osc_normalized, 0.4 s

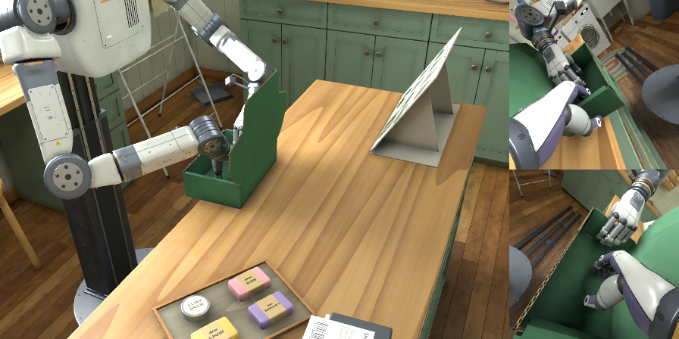R 374 33 817, 0 0 -100, 2 100 0, 48, tips 15 16 124, 21 78 125, 4 80 125, -13 82 122, -28 83 109. L 346 184 824, 1 -11 -99, -5 99 -11, 16, tips 15 -34 122, 21 -65 125, 4 -66 124, -13 -66 121, -28 -65 109. Base. Camera 996 -985 1624, -39 74 -55, 89 45 -3

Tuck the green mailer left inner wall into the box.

[0.000, 0.000, 0.000, 0.000, 0.000, 0.000, -0.07, 0.000, 0.000, 0.000, 0.000, 0.000, 0.000, 0.000, 0.000, 0.000, 0.000, 0.000, 0.000, 0.000, 0.000, 0.000, -0.001, 0.003, 0.006, -0.055, -0.005, 0.000, 1.00, 0.002, -0.034, -0.013, 0.000, 0.023, -0.005, -0.001, 0.013, 0.000, 0.000, 0.013, -0.006, -0.001, 0.010, 0.000, 0.000, 0.000, 0.000]
